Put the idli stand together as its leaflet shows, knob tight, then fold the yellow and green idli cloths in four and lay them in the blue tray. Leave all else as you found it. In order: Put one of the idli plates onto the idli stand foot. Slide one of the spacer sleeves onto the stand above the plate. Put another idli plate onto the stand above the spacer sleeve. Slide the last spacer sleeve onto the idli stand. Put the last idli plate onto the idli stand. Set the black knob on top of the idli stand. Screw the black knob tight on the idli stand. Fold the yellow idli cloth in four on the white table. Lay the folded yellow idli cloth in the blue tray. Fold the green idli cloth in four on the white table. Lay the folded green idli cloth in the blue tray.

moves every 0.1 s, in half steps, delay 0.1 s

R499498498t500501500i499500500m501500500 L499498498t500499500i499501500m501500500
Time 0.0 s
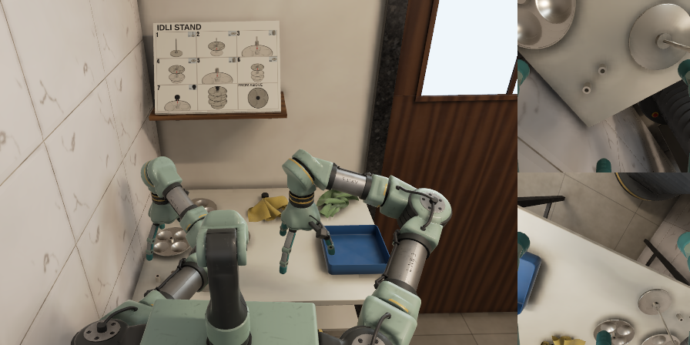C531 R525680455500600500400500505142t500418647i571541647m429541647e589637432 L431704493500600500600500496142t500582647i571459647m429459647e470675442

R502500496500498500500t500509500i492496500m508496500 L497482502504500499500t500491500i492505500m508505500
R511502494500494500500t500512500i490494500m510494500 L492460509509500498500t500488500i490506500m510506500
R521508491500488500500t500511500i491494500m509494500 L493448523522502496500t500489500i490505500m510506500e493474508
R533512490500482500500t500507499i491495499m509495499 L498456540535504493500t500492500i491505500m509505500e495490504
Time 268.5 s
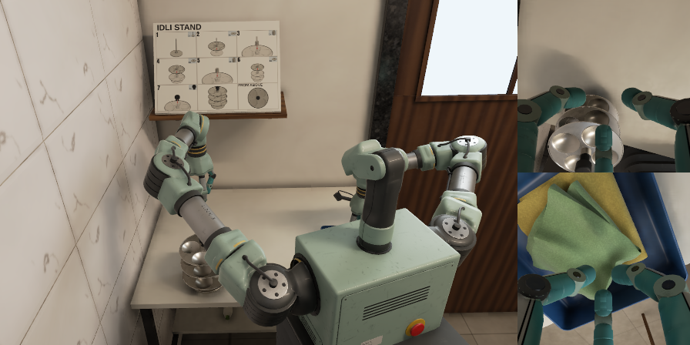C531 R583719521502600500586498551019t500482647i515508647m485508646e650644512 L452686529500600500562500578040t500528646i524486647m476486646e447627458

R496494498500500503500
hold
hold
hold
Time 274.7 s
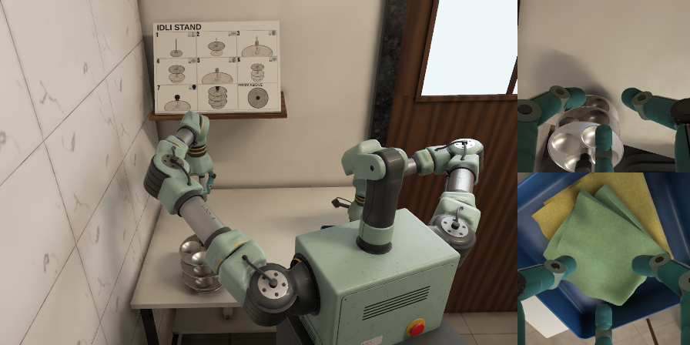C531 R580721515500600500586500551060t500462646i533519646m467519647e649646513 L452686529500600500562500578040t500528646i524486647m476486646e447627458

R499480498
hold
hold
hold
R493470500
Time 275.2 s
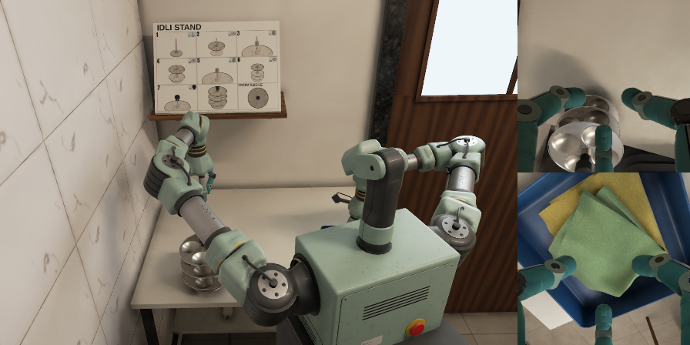C531 R580718515500600500586500551060t500462646i533519646m467519647e649645512 L452686529500600500562500578040t500528646i524486647m476486646e447627458

R486442505
R471406515
R457388520
R442380529
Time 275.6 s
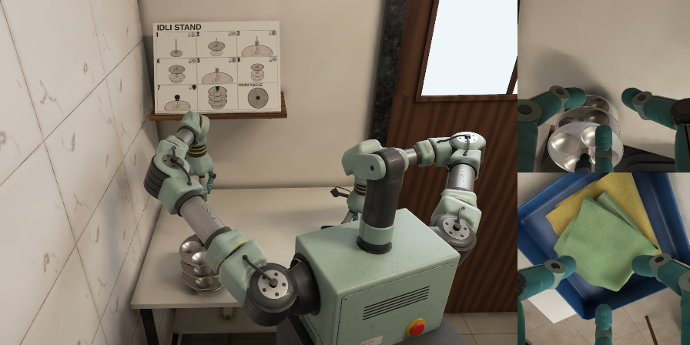C531 R578711516500600500586500551060t500462646i533519646m467519647e647641512 L452686529500600500562500578040t500528646i524486647m476486646e447627458

R431382535
R425386540
R425392540
R434408533
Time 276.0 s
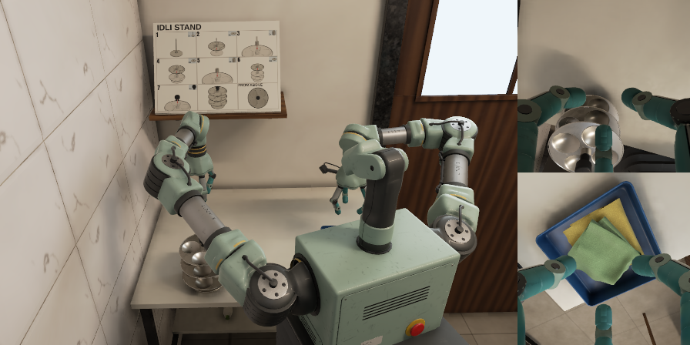C531 R566690523500600500586500552060t500462646i533519646m467519647e634627514 L452686529500600500562500578040t500528646i524486647m476486646e447627458

R448428524
R470456513
hold
hold
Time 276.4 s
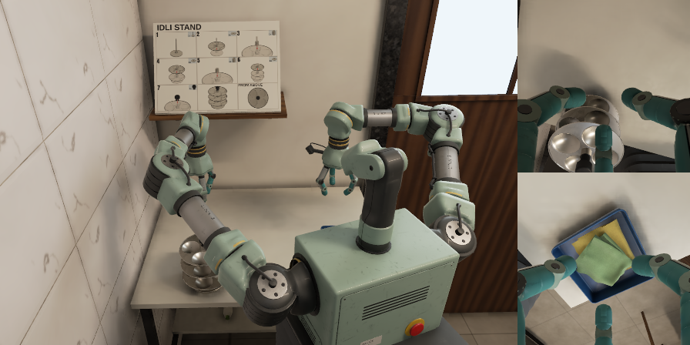C531 R558679527500600500586500551060t500462646i533519646m467519647e627621514 L452686529500600500562500578040t500528646i524486647m476486646e446627458

hold
hold
hold
hold
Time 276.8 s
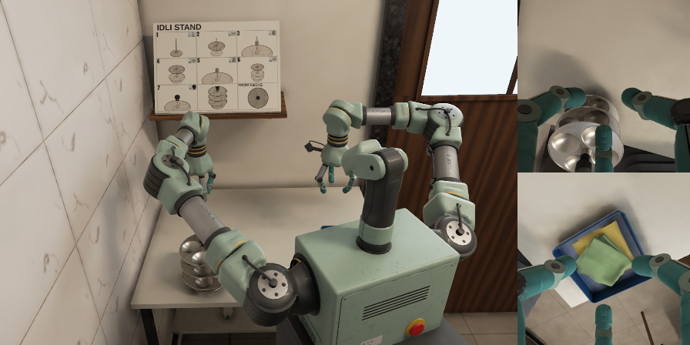C531 R558678527500600500586500552060t500462646i533519646m467519647e627621514 L452686529500600500562500578040t500528646i524486647m476486646e446627458

hold
hold
hold
hold
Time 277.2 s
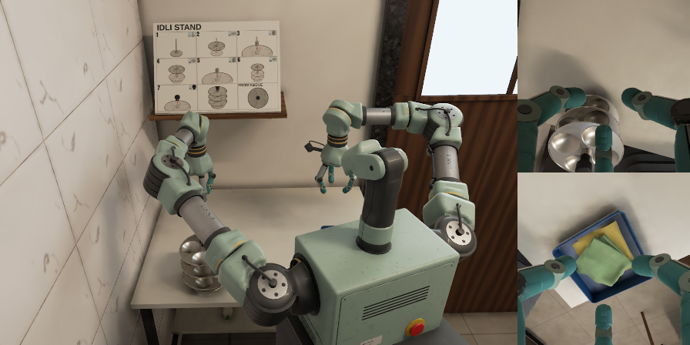C531 R558678527500600500586500552060t500462646i533519646m467519647e627621514 L452686529500600500562500578040t500528646i524486647m476486646e446627458

R500496497
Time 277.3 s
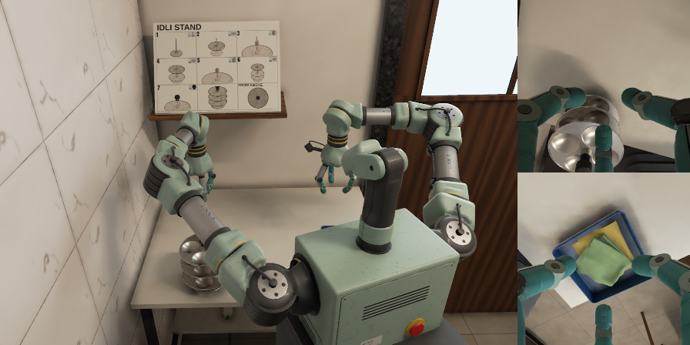C531 R558678527500600500586500552060t500462646i533519646m467519647e627621514 L452686529500600500562500578040t500528646i524486647m476486646e446627458

done
